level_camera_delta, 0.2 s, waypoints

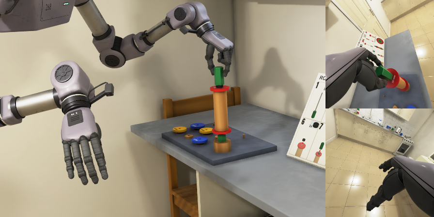R -163 394 1109, 23 97 -7, 7 -9 -99, 96, tips 15 -12 123, 26 105 124, 5 106 125, -16 106 122, -40 102 103. L 170 327 1799, -1 100 1, -81 -1 58, 20, tips 14 -22 124, 22 -69 126, 5 -44 64, -12 -42 56, -28 -40 51. Base. Camera 623, -2 24 97, 100 7 0

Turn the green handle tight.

R500500500 L499500500500443499501t500499500i500500500m500500506r500502507l501502506 B500500500
